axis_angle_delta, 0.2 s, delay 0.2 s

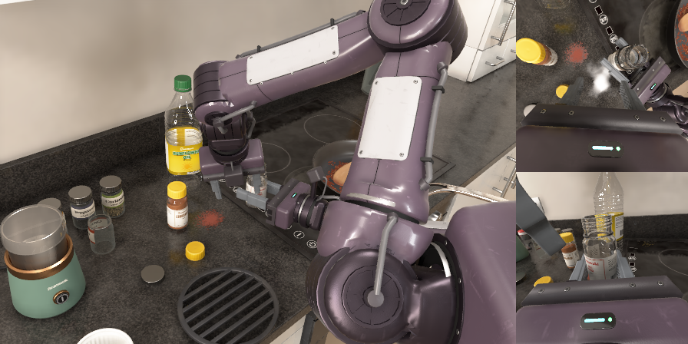R 546 345 998, 47 88 -4, 88 -47 0, 41. L 480 366 1044, 35 -13 -93, 13 -97 18, 64. Camera -252 350 1600, 82 -2 -57, 3 -100 8

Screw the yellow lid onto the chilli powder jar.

right position: 0.0 0.1 0.0; gripper: 3.2
left position: -3.2 5.5 -4.1; rotation: -0.12 0.38 0.92 41.1
